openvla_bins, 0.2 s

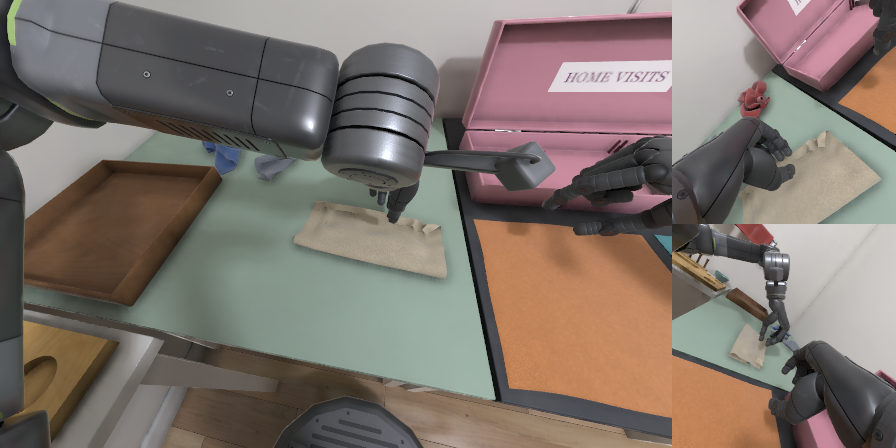R 303 -11 287, -38 38 84, -82 -57 -11, 25, tips 15 19 124, 15 75 125, 6 43 74, -10 40 66, -22 39 59. L 97 -22 361, 8 61 79, -37 75 -54, 11, tips 15 -34 124, 21 -60 126, 4 -60 126, -13 -61 122, -28 -63 109. Base. Head 12 32. Camera 1114, -7 -61 -79

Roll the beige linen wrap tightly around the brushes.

128 128 128 128 128 128 66 128 128 128 128 128 128 128 128 128 128 128 128 128 128 128 145 136 127 127 124 124 31 128 128 128 128 128 128 128 128 128 128 128 128 128 128 128 128 128 128 128 128
